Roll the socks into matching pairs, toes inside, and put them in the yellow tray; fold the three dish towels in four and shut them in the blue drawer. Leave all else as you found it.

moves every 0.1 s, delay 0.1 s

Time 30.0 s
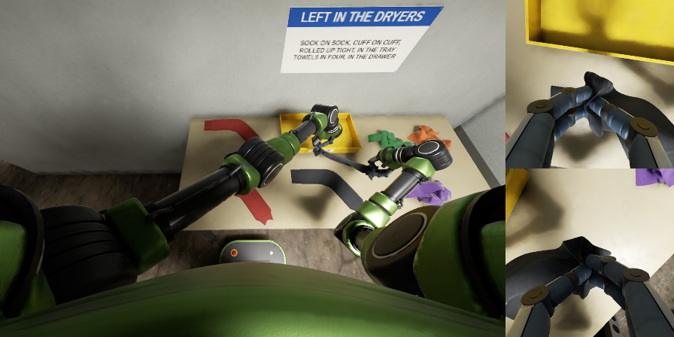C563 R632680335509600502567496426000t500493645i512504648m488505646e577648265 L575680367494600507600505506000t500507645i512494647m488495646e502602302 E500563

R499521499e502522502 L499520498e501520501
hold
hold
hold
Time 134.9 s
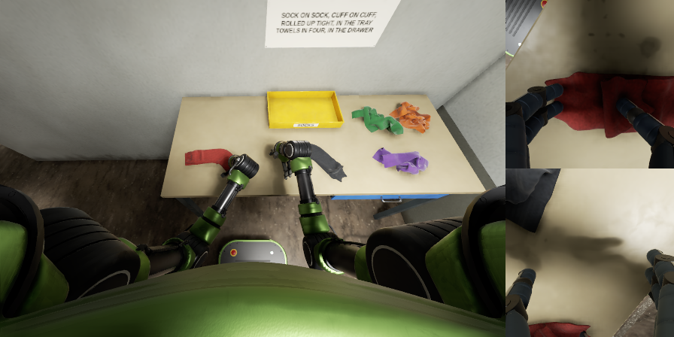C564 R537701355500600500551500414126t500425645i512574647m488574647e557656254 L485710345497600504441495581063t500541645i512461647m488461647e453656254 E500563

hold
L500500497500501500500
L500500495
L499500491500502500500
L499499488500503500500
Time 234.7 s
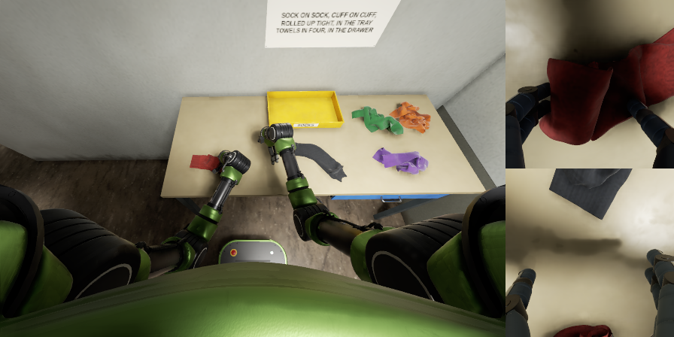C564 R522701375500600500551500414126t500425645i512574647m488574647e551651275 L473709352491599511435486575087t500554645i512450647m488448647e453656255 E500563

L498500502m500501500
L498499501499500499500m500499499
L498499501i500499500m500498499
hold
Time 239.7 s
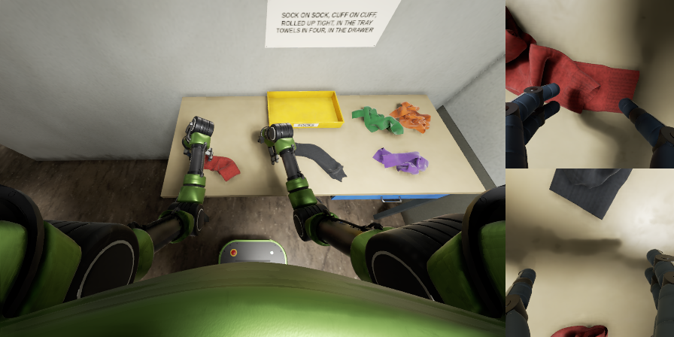C563 R518698375500600500551500414126t500425645i512574647m488574647e547648275 L434697365504600500400504502070t500544645i512457647m488457646e446648278 E500563

L491515503
L496516501
L498516500500500499500
L500514499
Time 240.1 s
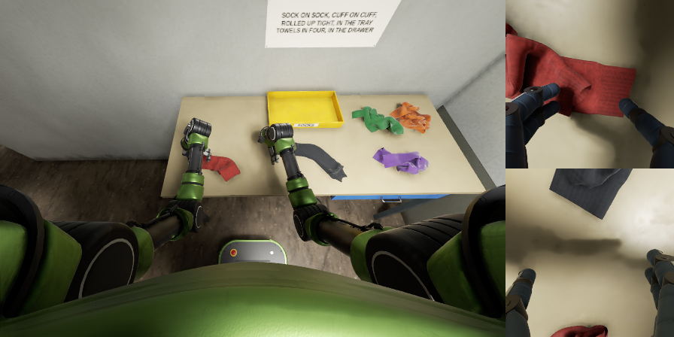C563 R518698375500600500551500414126t500425645i512574647m488574647e547648275 L431702366505600500400505501070t500544645i512457647m488457646e445647279 E500563

L500513499
L500511499
L500509499
hold
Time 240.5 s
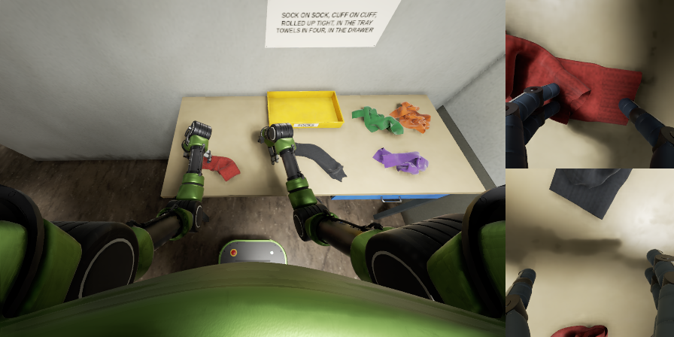C563 R518698375500600500551500414126t500425645i512574647m488574647e547648275 L431707366505600499400505501070t500544645i512457647m488457646e445647280 E500563

hold
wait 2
L499500499500500499500t500491500i500508500m500509500
L498500499t500488500i500512500m500512500
L496500499500500498500t500488500i500512500m500512500
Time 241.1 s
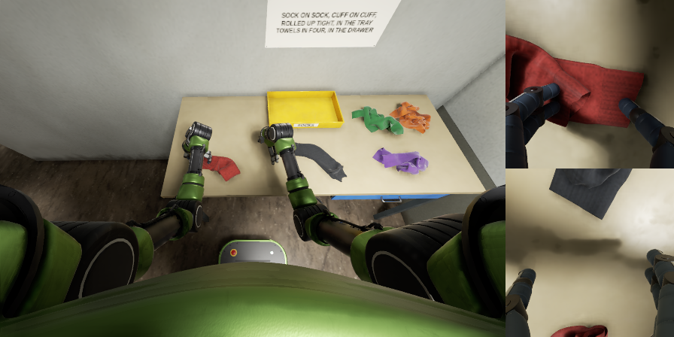C563 R517698375500600500551500414126t500425645i512574647m488574647e547648276 L431707366505600500400505501068t500543645i512458647m488458646e445647280 E500563

L496501499t500488500i500512500m500512500
L496501499500500498500t500488500i500512500m500512500
L496501499500500498500t500489500i500513500m500512500
L496501499500500498500t500489500i500513500m500512500
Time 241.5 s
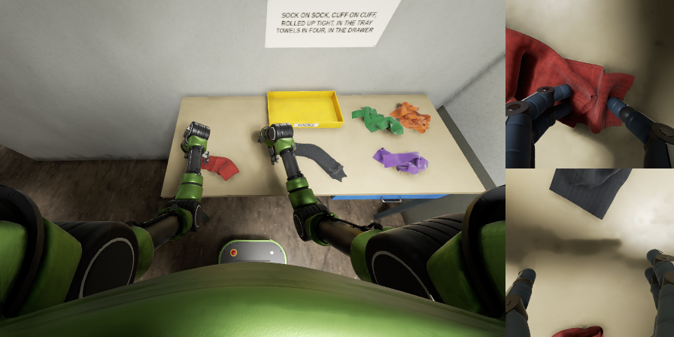C563 R518698375500600500551500414126t500425645i512574647m488574647e547648276 L430707366507600500400507501038t500528645i512472647m488473647e444647280 E500563

L496501499500500498500t500498500i500503499m500502500
L496500499500500498500t500490497i500508497m500508498
L496500498500500498500t500498501i500502500m500502500
L495500498500500498500t500493498i500508498m500508498
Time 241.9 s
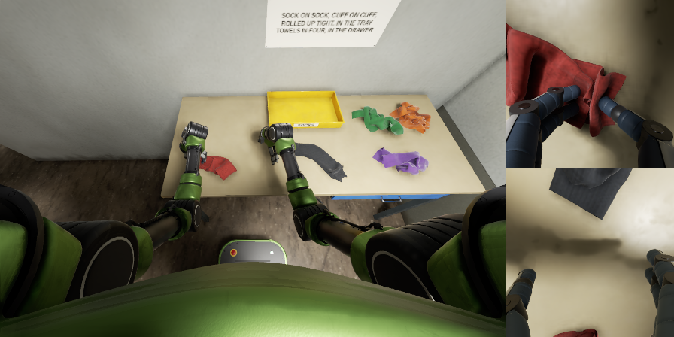C563 R518698375500600500551500414126t500425645i512574647m488574647e547648276 L429708366509600500400509501020t500518644i512481646m488481646e443647280 E500563

L495500499t500501502i500500501m500501501
L496500499500500498500t500497499i500503499m500504499
L496500499t500490496i500508497m500508497
L496500499500500498500t500499500i500501500m500501500
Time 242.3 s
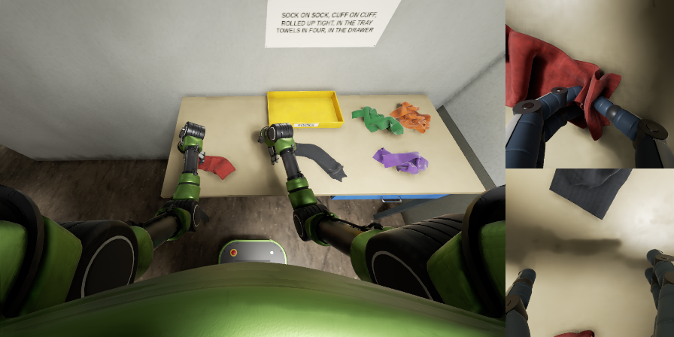C563 R518698375500600500551500414126t500425645i512574647m488574647e547648275 L427708366511599500401511500011t500514644i512485646m488485646e443647280 E500563

L496499499t500496499i500504499m500504499
L496499499500500498500t500508503i500496502m500495502
L496499499t500508503i500496502m500496502
L496499499t500509503m500495502
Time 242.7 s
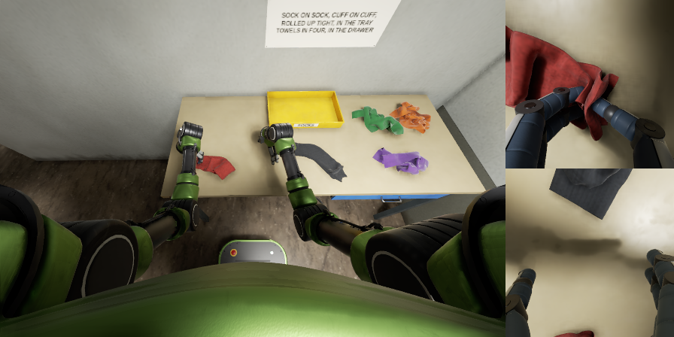C563 R518698375500600500551500414126t500425645i512574647m488574647e547648275 L426708366513599499401513501005t500511643i512488645m488488645e442647280 E500563

L496499499500500498500t500507503i500499501
L496500499m500499500
L496501499m500501500
L497501499500500499500
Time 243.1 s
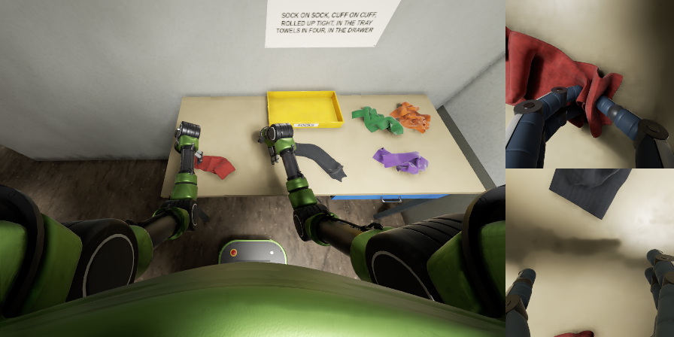C564 R522701375500600500551500414126t500425645i512574647m488574647e551651275 L429710367514599499401514501015t500517646i512484647m488484647e445649281 E500563

hold
hold
L499501499
Lt500503501
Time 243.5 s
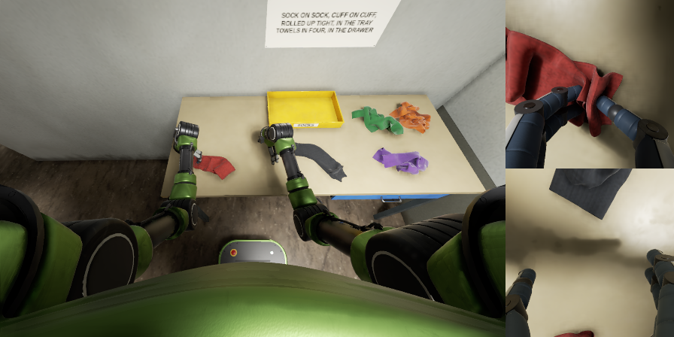C564 R522701375500600500551500414126t500425645i512574647m488574647e551651275 L429710367515599499401515501015t500517646i512485647m488485647e445649281 E500563

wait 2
L499502499t500507501i500497500m500496500
L498502499500500501500t500517501i500488500m500488500
L497502499t500528499i500480499m500480499
L496502498t500536498i500477500m500477500
L496503498500500501500t500533497
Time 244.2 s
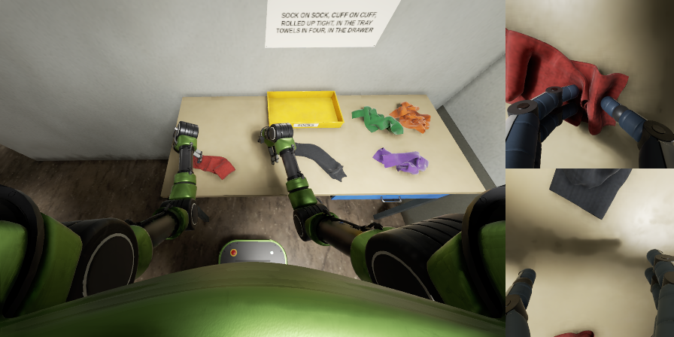C564 R522701375500600500551500414126t500425645i512574647m488574647e551651275 L428710367514599500401514501033t500526646i512476647m488476647e445649281 E500563

L496503498500500501500t500525497i500491500m500491500
L496503499500500501500
L496503499500500501500t500506499
L496502499500500501500t500499501
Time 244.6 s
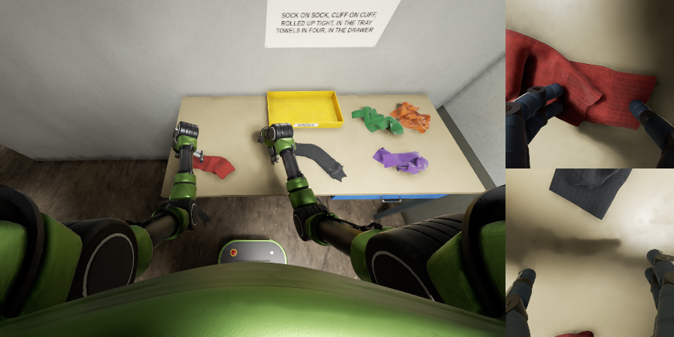C564 R522701375500600500551500414126t500425645i512574647m488574647e551651275 L427710367512599500401512502080t500557643i512460647m488460647e445649281 E500563

L496502498t500495502
L496501498500500501500t500492503
L496501498t500491502
L497502498499500501500t500490502
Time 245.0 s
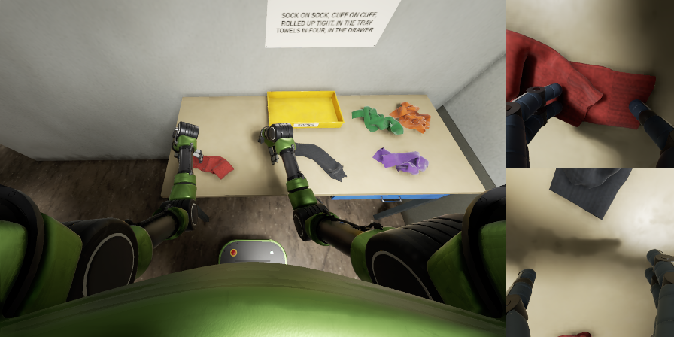C564 R522701375500600500551500414126t500425645i512574647m488574647e551651275 L425710367510599500401510502078t500555644i512459647m488460647e445649281 E500563

L497502499t500489501
L497502499500500501500t500490501
L497502499t500491501
L497502499500500501500t500493501
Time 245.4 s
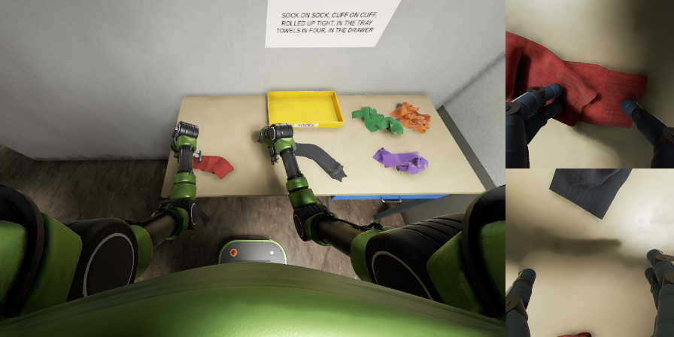C563 R518698375500600500551500414126t500425645i512574647m488574647e547648276 L419707367508600500400508501068t500545645i512459647m488460647e441647280 E500563

L497501498
L498501498t500497500
L498501499500500500500
hold
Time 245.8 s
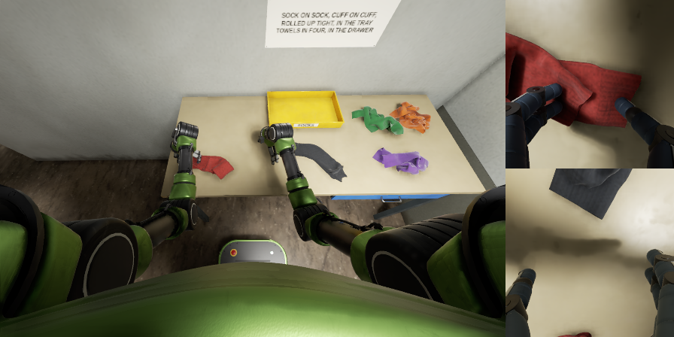C563 R518698375500600500551500414126t500425645i512574647m488574647e547648276 L418707367507600500400507501062t500539646i512459647m488460647e441647280 E500563

L499501499t500501500
L500501498500500500500t500502500
Lt500503500
Lt500504500
Lt500504500
Lt500504500
Lt500504500
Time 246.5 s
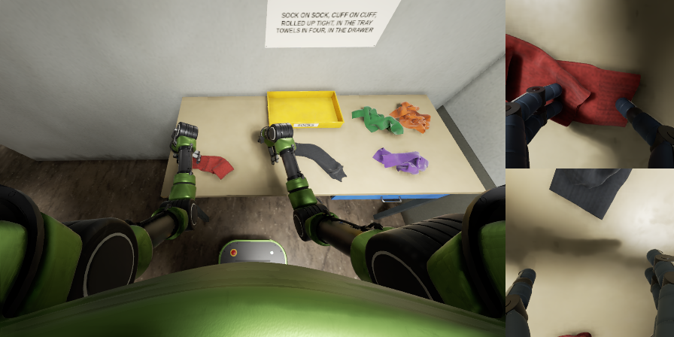C563 R517698375500600500551500414126t500425645i512574647m488574647e547648276 L417707366506600500400506501064t500541645i512459647m488460647e440647280 E500563

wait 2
L500497499t500499501i500502500m500502500
L500493499500500500500t500489501i500511500m500511500
L501488499t500488500i500512500m500512500
L501484499500500501500t500488500i500512500m500512500
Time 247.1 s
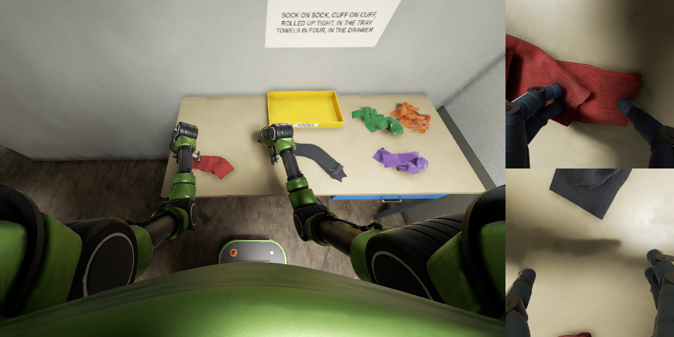C563 R517698375500600500551500414126t500425645i512574647m488574647e547648276 L417707366506600500400506501061t500540646i512462647m488462647e440647280 E500563

L501481499t500487500i500513500m500512500
L501480499500501502500t500487500i500512500m500512500
L503479499500505502500t500494498i500505499m500505499
L505481498500509502500t500497500i500503500m500503500
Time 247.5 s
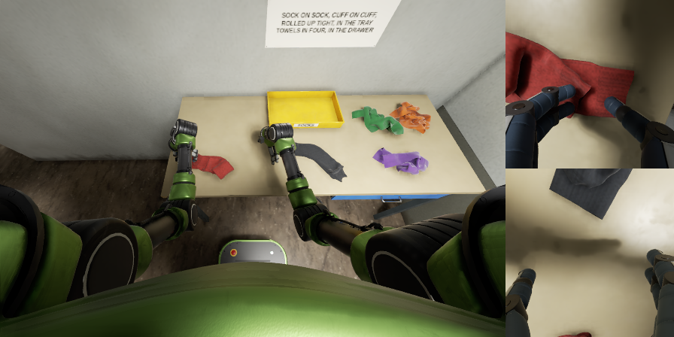C563 R518698375500600500551500414126t500425645i512574647m488574647e547648275 L418701366505600500400505501026t500522646i512478647m488478647e441647280 E500563

L511482495500513501500t500494499i500505499m500504499
L516483492500515501500t500486496i500511497m500510497
L523483490500516501500t500497499i500503499m500503499
L529483488501516501500t500503501i500499501m500499501
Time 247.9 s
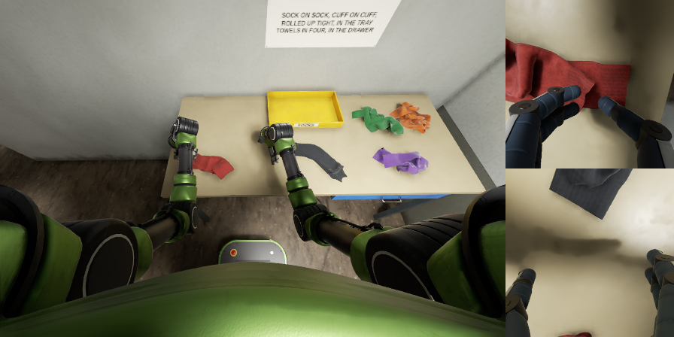C563 R518698375500600500551500414126t500425645i512574647m488574647e547648275 L420696365504600499401504512016t500516644i512483646m488483646e442648277 E500563

L536485485501516501500
L541485483501517501500m500498501
L547487481500517501500i500499500
L551487479500516501500
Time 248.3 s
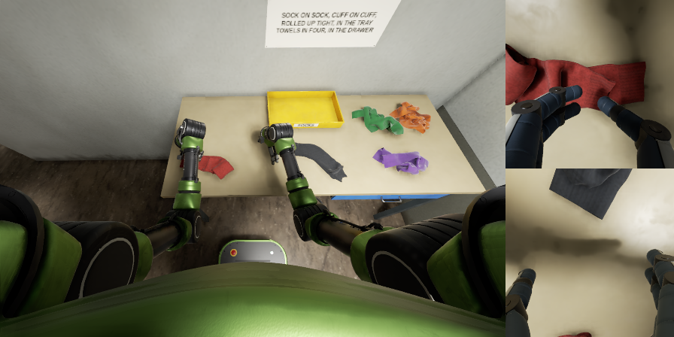C563 R518698375500600500551500414126t500425645i512574647m488574647e547648275 L430692362502600500404502529019t500519645i512483647m488482647e445650271 E500563

L553489478500515501500
L552490478500514501500
L546492481500513501500
L538494484500510500500
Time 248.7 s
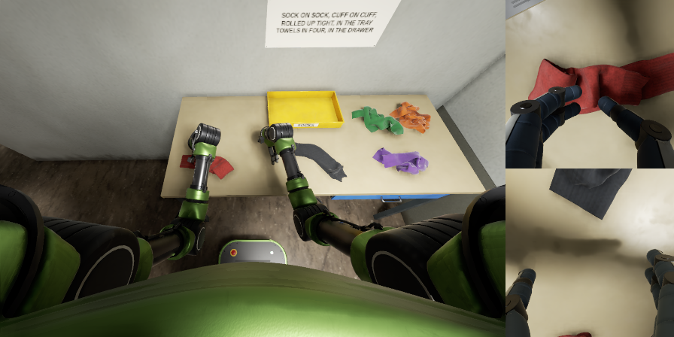C563 R518698375500600500551500414126t500425645i512574647m488574647e547648276 L445688356501600500411501545019t500519645i512482646m488482646e448652264 E500563

L525496490500507500500
L513498494
hold
hold
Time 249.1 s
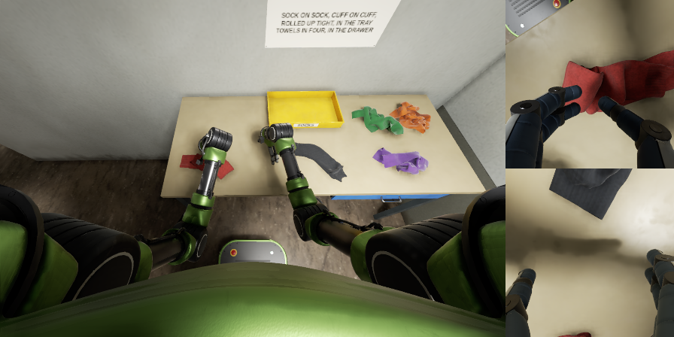C564 R522701375500600500551500414126t500425645i512574647m488574647e551651275 L460689352500600500416500554019t500519645i512482646m488482646e453655262 E500563

hold
L500502502499502499500
L499505506498505498500t500496499i500503499m500503499
L498509511497509496500t500499500i500501500m500502500
L497513515496512495500t500496498i500503499m500503499
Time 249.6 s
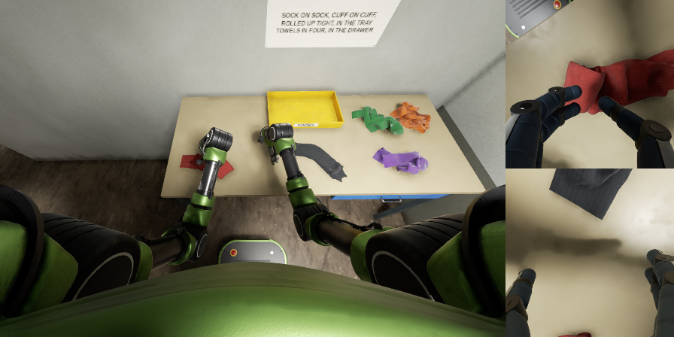C563 R518698375500600500551500414126t500425645i512574647m488574647e547648276 L455687352501600499416501555019t500518645i512483646m488482646e449652262 E500563

L497515517496514494500t500501500i500499500m500499500
L497515518496514493500t500501501i500500501m500500501
L497513516496513494500m500499501
L498511513497510495500
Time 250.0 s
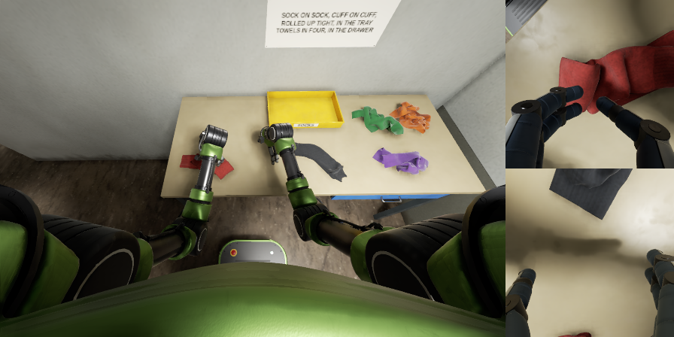C563 R517698375500600500551500414126t500425645i512574647m488574647e547648276 L455692357506600494425509565016t500517645i512484646m488484646e448651266 E500563

L499506508498507497500
hold
hold
hold
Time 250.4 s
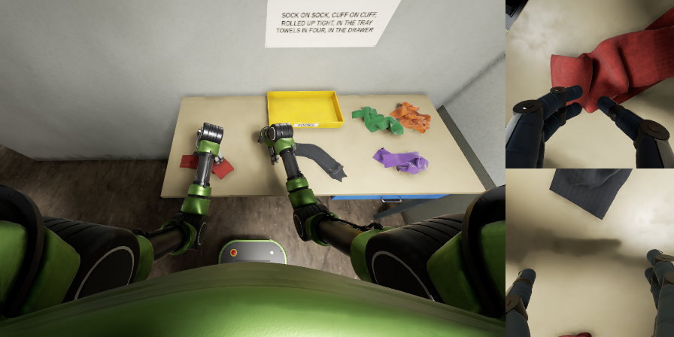C563 R518698375500600500551500414126t500425645i512574647m488574647e547648275 L454694360510599490431514571017t500518646i512484647m488484647e448650269 E500563

hold
hold
L500505500499500499500
L500510500497500497500
L500514500496500496500
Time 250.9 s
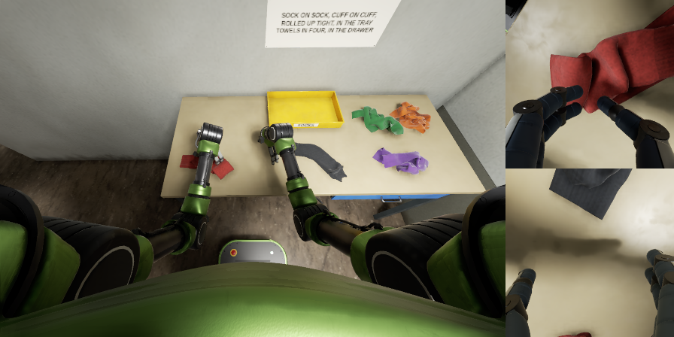C563 R518698375500600500551500414126t500425645i512574647m488574647e547648276 L454695361510599489432515572017t500518646i512484647m488484647e448650269 E500563

L499516500496500496500
L499516500496500496500
L499516499495500495500
L499516499495500495500
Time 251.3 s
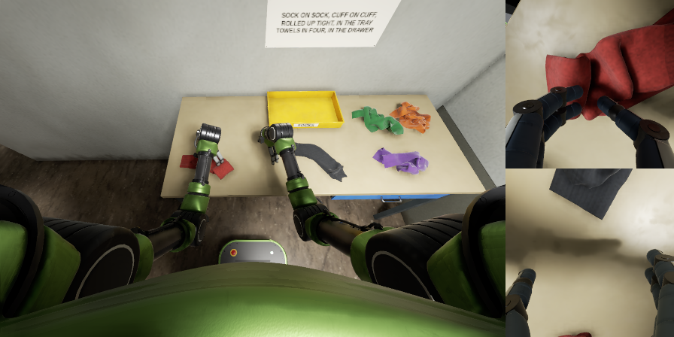C563 R518698375500600500551500414126t500425645i512574647m488574647e547648275 L454700361514598485433521571017t500518646i512484647m488484647e448650271 E500563

L500515499496500495500
L500511499497500497500
hold
hold
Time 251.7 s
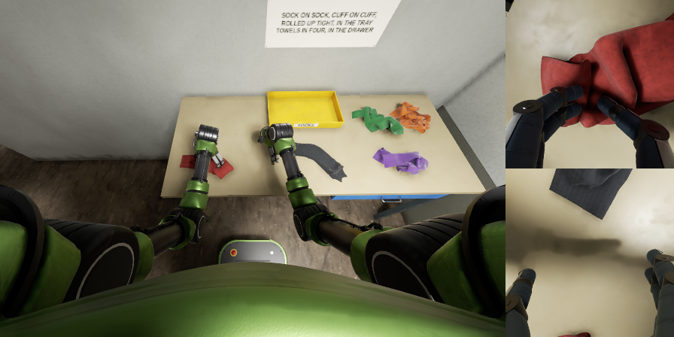C563 R518698375500600500551500414126t500425645i512574647m488574647e547648275 L454705361519596480434528570017t500518646i512484647m488484647e447649273 E500563

hold
L500500499
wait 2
L501499498t500508500i500492500m500492500
L502499497501500501500t500516500i500484500m500484500
L503499496502500502500t500523500i500477500m500477500
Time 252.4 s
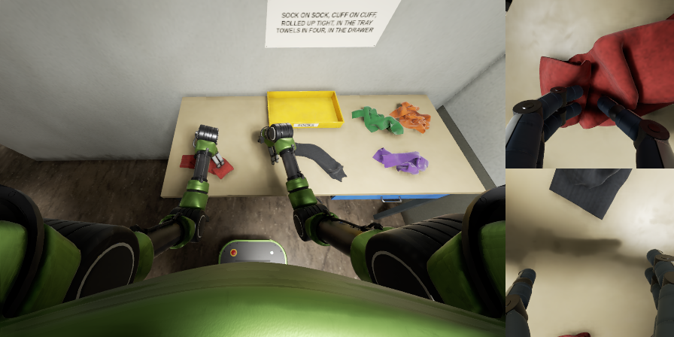C563 R518698375500600500551500414126t500425645i512574647m488574647e547648275 L454705361519596480434528570023t500521646i512481647m488480647e447649273 E500563

L503500496t500526500i500473500m500473500
L503499496503500502500t500532498i500471499m500472499
L503500496502500502500t500538496i500473499m500471499
L503501496502500502500t500540493i500478499m500475499
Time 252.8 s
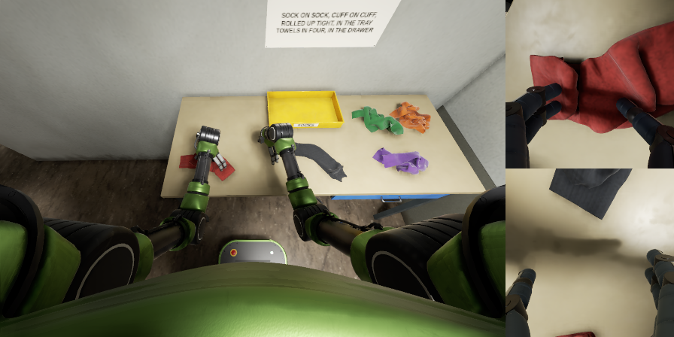C564 R522701375500600500551500414126t500425645i512574647m488574647e551651275 L459707360517597482434525571074t500545646i512454648m488454647e451652272 E500563

L503502496502500502500t500532493i500486500m500484500
L503502496t500520494i500490500m500492500
L503501496501500501500t500507498
L503500496501500501500t500498501
